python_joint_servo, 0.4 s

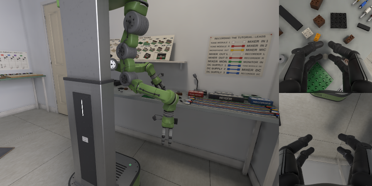R joints 101 -27 21 87 150 98 37, 36 -435 660, 0 0 -100, 98 22 0, 60, tips 18 -38 147, 18 38 147, -18 38 147, -18 -38 147. L joints -50 3 51 38 159 67 -104, 484 -269 845, 40 -42 -82, -72 -69 0, 9, tips 18 13 147, 18 -12 147, -18 -14 147, -18 15 147. Torso joints 726. Base. Camera -652 -575 1107, 88 41 -24, 43 -90 2
right.servo_j([1.761, -0.463, 0.366, 1.524, 2.621, 1.714, 0.639])
right.gripper.move(0.060)
right.move_thumb(0.018, -0.038, 0.147)
right.move_index(0.018, 0.038, 0.147)
right.move_middle(-0.018, 0.038, 0.147)
right.move_ring(-0.018, -0.038, 0.147)
left.servo_j([-0.872, 0.050, 0.897, 0.663, 2.779, 1.172, -1.811])
left.gripper.move(0.009)
left.move_thumb(0.018, 0.013, 0.147)
left.move_index(0.018, -0.012, 0.147)
left.move_middle(-0.018, -0.014, 0.147)
left.move_ring(-0.018, 0.015, 0.147)
torso.move(0.726)
base.move(0.000, 0.000, 0.000)

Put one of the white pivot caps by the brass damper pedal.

right.move_thumb(0.018, -0.039, 0.147)
left.servo_j([-0.870, 0.049, 0.901, 0.665, 2.778, 1.178, -1.815])
left.gripper.move(0.010)
left.move_index(0.018, -0.013, 0.146)
left.move_middle(-0.018, -0.012, 0.147)
left.move_ring(-0.018, 0.011, 0.146)
